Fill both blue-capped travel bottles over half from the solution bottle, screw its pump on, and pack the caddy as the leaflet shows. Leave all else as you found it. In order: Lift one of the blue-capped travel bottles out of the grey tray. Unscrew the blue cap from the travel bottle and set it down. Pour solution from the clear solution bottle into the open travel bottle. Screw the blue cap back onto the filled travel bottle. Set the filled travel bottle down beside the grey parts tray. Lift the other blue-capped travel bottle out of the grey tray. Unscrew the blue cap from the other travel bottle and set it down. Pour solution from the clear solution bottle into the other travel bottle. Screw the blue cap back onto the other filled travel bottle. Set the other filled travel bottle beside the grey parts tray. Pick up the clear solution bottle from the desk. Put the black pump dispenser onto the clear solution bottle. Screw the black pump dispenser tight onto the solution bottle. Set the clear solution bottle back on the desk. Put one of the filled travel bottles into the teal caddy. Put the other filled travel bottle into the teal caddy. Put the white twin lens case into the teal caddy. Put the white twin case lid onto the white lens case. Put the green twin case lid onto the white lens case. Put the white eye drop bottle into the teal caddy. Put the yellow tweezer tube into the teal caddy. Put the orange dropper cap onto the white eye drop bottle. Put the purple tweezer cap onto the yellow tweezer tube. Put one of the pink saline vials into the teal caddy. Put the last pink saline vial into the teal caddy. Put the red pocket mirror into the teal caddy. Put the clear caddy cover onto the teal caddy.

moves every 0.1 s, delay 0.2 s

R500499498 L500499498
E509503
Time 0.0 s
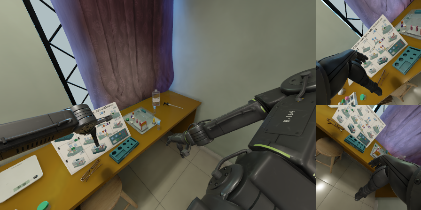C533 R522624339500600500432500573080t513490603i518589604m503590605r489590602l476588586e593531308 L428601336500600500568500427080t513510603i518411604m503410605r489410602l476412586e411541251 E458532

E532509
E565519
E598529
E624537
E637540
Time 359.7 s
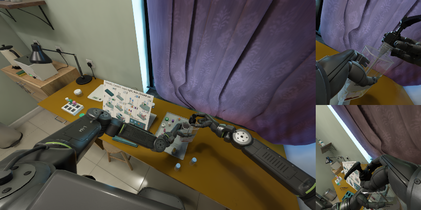C549 R544620326405529510511501599028t513517604i520558605m505558605r492535547l483532545e616596233 L544644325597524497496504400043t513486605i517429607m503430606r489431602l477430592e439597308 E514549

Rt500498500i500503500m500503500
Rt499493500i500507500m500507500r500500501l500500501
Rt499491500i500510500m500510500
Rt499494500r500499505l500501503
Rr500499504
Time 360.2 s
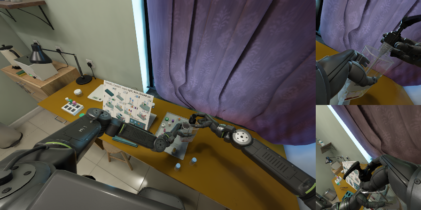C549 R544621326405529510511501599040t513512605i520564605m505565606r492535548l483532545e616596233 L544644325597524497496504400043t513486605i517429607m503430606r489431602l477430592e439597308 E514549

Rl500500502
Rr500500502l500500501
Rl500500502
Rr500500502
R498499499500499498500e504492507
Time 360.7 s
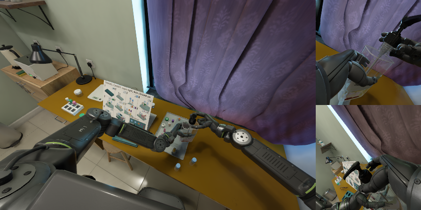C549 R544621326405529510511501599050t512508605i520570605m505571605r492534552l482533548e616596233 L544644325597524497496504400043t513486605i517429607m503430606r489431602l477430592e439597308 E514549

R498498500499496490500r500500502e512475517
R497496500498492481500
R498495501497489473500
R498494500497487467500
R498495501497486464500
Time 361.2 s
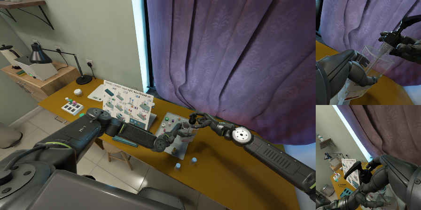C549 R543620326408538506507501600050t512508605i520570605m505571605r492534555l482533550e619589238 L544644325597524497496504400043t513486605i517429607m503430606r489431602l477430592e438597309 E514549

R497494501498486463500
R497495502498485463500
R496495501499483464500
R495495501500480465500
R494496500501477468500
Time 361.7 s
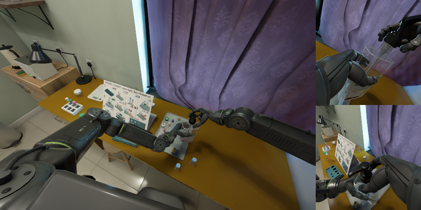C549 R543620326439579487487507599050t512508605i520570605m505571605r492534556l482533550e621571252 L544644325597524497496504400043t513486605i517429607m503430606r489431602l477430592e438597309 E514549

R494497500502473472500
R495497499503469476500
R496497499504466480500
R496497498504464484500e486489519
R496498498503463488500e488490516
